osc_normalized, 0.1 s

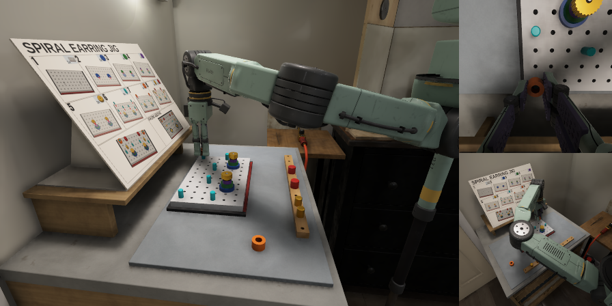R 790 -114 66, 0 0 -100, 0 100 0, 22. Base. Camera 601 588 345, 14 -91 -38, -99 -14 -1

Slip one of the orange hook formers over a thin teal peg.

[0.000, 0.000, -0.014, 0.000, 0.000, 0.000, 1.00, 0.000, 0.000, 0.000]
